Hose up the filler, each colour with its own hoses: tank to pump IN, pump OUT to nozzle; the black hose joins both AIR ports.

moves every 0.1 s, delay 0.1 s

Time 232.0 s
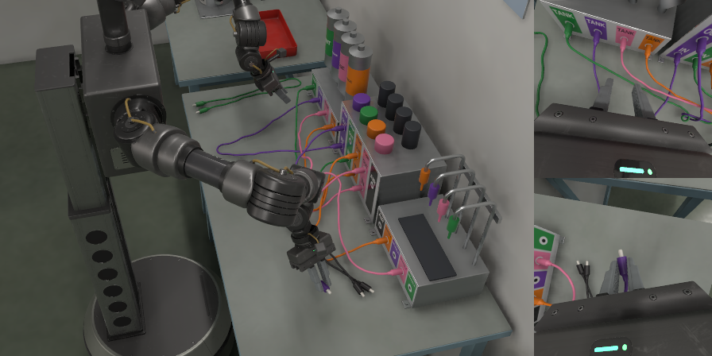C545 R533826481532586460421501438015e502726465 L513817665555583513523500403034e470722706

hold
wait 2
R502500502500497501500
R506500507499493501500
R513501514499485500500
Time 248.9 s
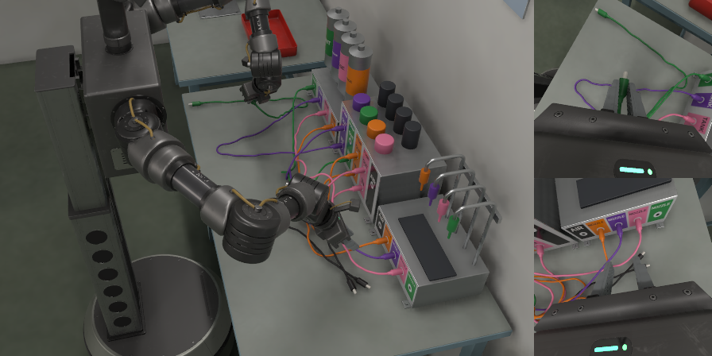C545 R553818512557581513522500403034e489734451 L486814657477582552591500541014e487710657

L531491471500532500500e496487460
L531491470500533500500
L531491471500533500500
L531492471500532499500e496494482
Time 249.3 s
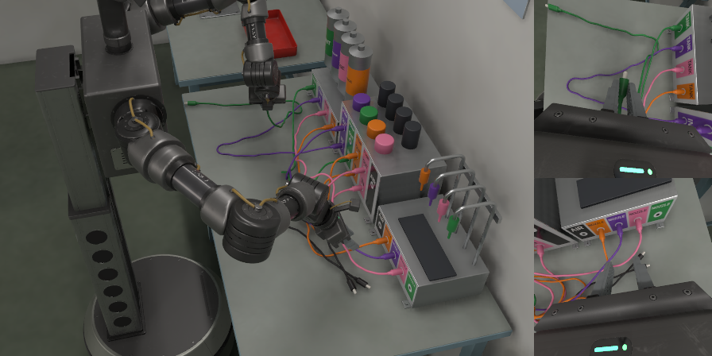C545 R553818512557581513522500403034e489734451 L499810645502582558600500497014e486705641

L533493471500532499500
L534495472500532500500
L535496472500533500500e501501501
L536498472499533500500
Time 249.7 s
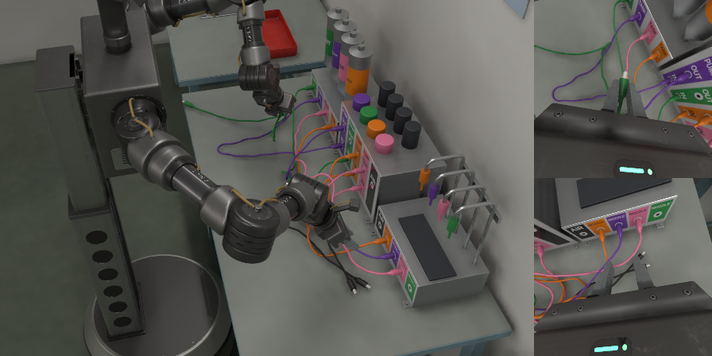C545 R553818512557581513522500403034e489734451 L513807632529582550586500449014e484703634

L537501473499532500500e505508515
L540503474499533500500e506512519
L543507474499533500500e509521529
L546510476499532499500e511532536
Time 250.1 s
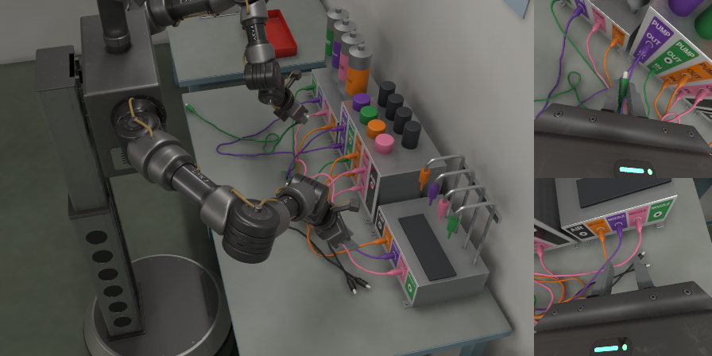C545 R553818512557581513522500403034e489734451 L526807622546582534560501420014e486706639

L546519483499527499500e511539533
L544526491500520500500e508536521
L535530498500511500500e506535511
L524528502e504535509
